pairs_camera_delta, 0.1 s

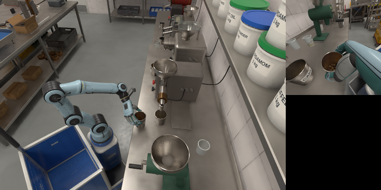R -18 170 1228, 67 60 45, -16 70 -69, 70, tips 18 12 148, 25 99 149, 4 101 149, -15 95 145, -33 96 130. Camera 1084, 0 -70 -71

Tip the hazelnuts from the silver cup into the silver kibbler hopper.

position x=+6 y=-6 z=-35 rotation rx=-2.0 ry=+1.8 rz=-3.2 grip=-15 thumb thumb_x=+2 thumb_y=+36 thumb_z=-6 index index_x=-1 index_y=-21 index_z=-3 middle middle_x=+1 middle_y=-12 middle_z=-2 ring ring_x=+0 ring_y=-6 ring_z=-1 little little_x=+0 little_y=-1 little_z=+0
